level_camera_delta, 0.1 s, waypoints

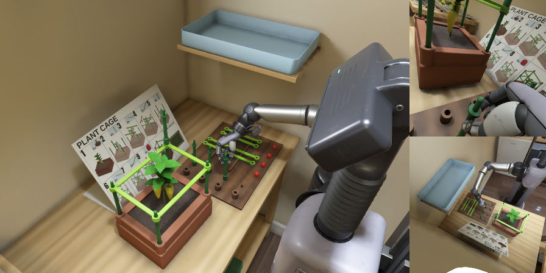R 87 794 794, 2 88 -47, -100 0 -5, 1, tips 13 30 105, 14 50 105, 5 37 62, -8 30 55. Base. Camera 1657, 1 65 76, 100 -1 0

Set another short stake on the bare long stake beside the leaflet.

R498459494500501500499t500503499i500497499m500500499r500500500 B500500500
